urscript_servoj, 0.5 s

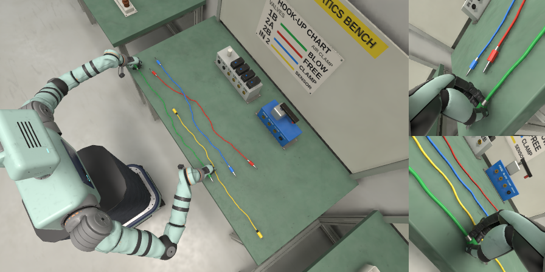R joints 30 44 -30 107 44 -92 69, 524 -261 13, 5 -16 -99, 100 -1 5, 10, tips 13 29 104, 20 51 105, 5 51 105. L joints 18 51 -2 89 57 -70 25, 530 473 13, 5 16 -99, -100 0 -5, 9, tips 13 -29 104, 20 -50 105, 5 -51 105. Torso joints 251. Base. Camera 353 -391 1183, 22 25 -95, 82 -56 4
servoj([0.5278, 0.7667, -0.5321, 1.8710, 0.7700, -1.6011, 1.2060]) # right
rq_move(225) # right
set_thumb([0.013, 0.029, 0.104]) # right
set_index([0.020, 0.051, 0.105]) # right
set_middle([0.005, 0.051, 0.105]) # right
servoj([0.3135, 0.8827, -0.0382, 1.5548, 0.9994, -1.2135, 0.4315]) # left
rq_move(226) # left
set_thumb([0.013, -0.029, 0.104]) # left
set_index([0.020, -0.050, 0.105]) # left
set_middle([0.005, -0.051, 0.105]) # left
set_torso([0.251])
set_base([0.000, 0.000, 0.0000])

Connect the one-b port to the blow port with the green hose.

servoj([0.5513, 0.7943, -0.5133, 1.9142, 0.8452, -1.6247, 1.1624]) # right
rq_move(255) # right
set_thumb([0.014, 0.040, 0.100]) # right
set_index([0.019, 0.045, 0.103]) # right
set_middle([0.005, 0.046, 0.103]) # right
servoj([0.3258, 0.9177, -0.0362, 1.6050, 1.0767, -1.2617, 0.4161]) # left
rq_move(255) # left
set_thumb([0.014, -0.042, 0.100]) # left
set_index([0.019, -0.044, 0.103]) # left
set_middle([0.005, -0.045, 0.103]) # left
set_base([0.000, 0.000, 0.0005])
